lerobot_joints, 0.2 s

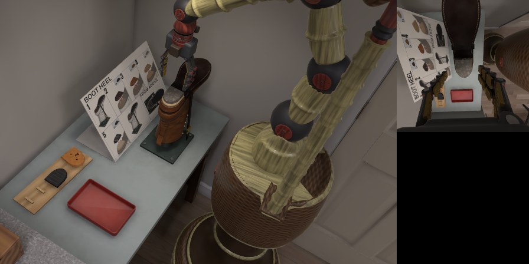R joints 10 -7 26 113 1 49 -95, 448 -69 380, 0 1 -100, -99 10 0, 84. Torso joints 246. Camera 101 928 1372, 14 -63 -76, -90 -39 16
{"j1.pos": 10.0, "j2.pos": -7.3, "j3.pos": 25.5, "j4.pos": 112.8, "j5.pos": 1.0, "j6.pos": 48.7, "j7.pos": -94.9, "grip.pos": 64, "t1.pos": 246.2}

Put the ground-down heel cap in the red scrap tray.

{"j1.pos": 10.0, "j2.pos": -7.0, "j3.pos": 26.2, "j4.pos": 113.1, "j5.pos": 1.0, "j6.pos": 47.5, "j7.pos": -95.2, "grip.pos": 64, "t1.pos": 246.2}
